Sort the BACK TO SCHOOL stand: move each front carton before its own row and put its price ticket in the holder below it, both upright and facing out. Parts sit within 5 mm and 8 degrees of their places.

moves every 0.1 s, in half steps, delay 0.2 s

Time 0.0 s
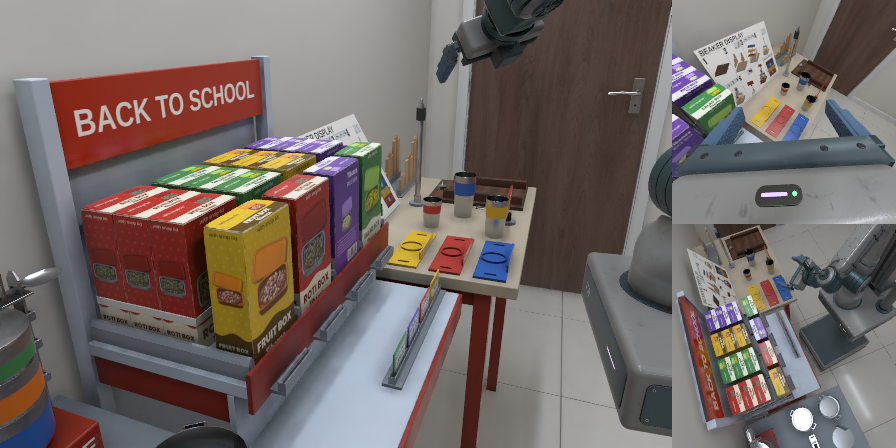C521 R556514469497547588594472518110e640457417

hold
B495500500
B482500500
B465500500
B453500500
B451500501
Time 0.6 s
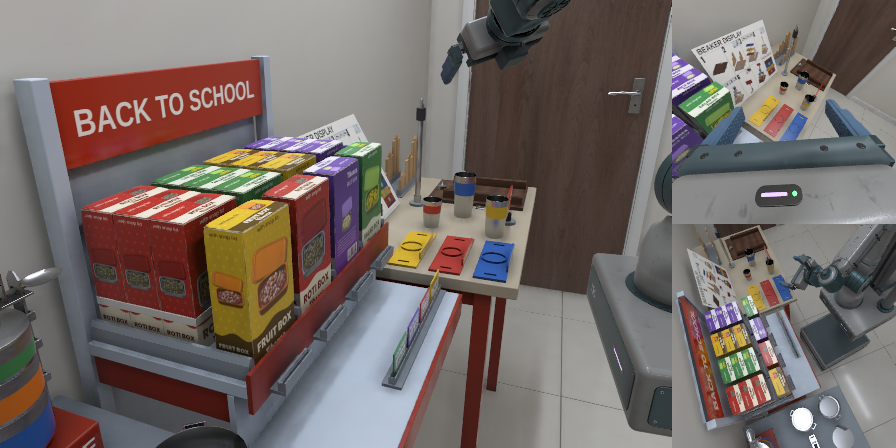C521 R562514467498547588594472517110e647457415

B458500501
B472500500
B488500500
hold
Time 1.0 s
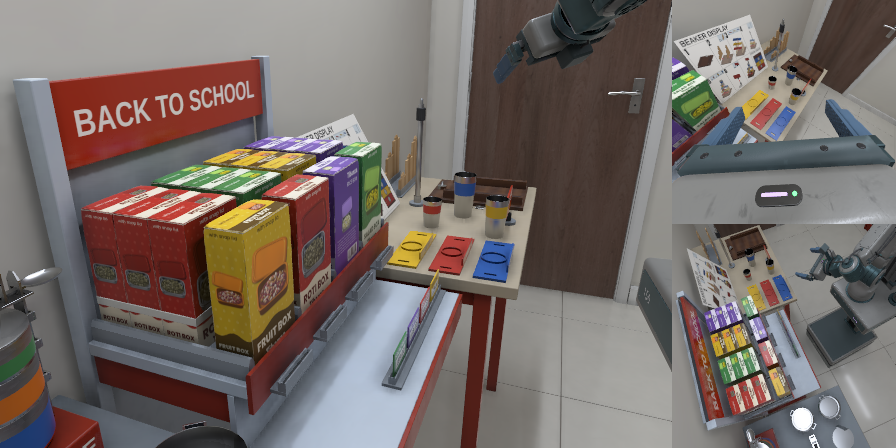C521 R581513461497547588594472518110e664457410

hold
hold
hold
hold
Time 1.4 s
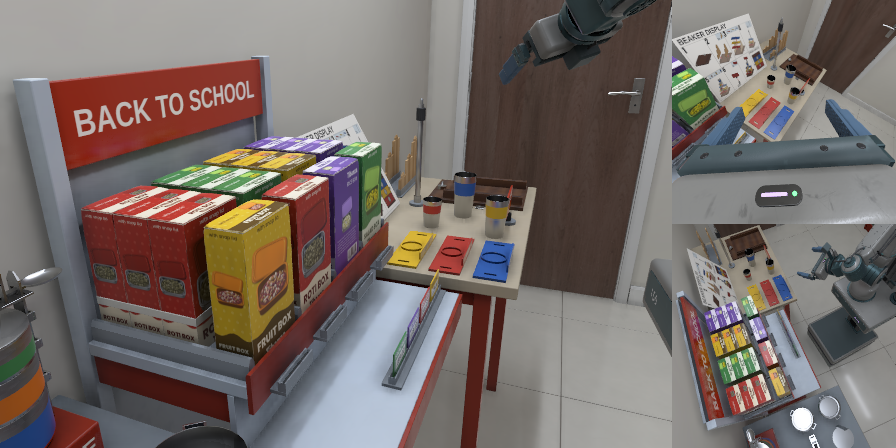C521 R580514462497547588594472518110e664457410

R477512487486504501500
R451522474470510505492
R426534459458516506500
R412538448452520508493
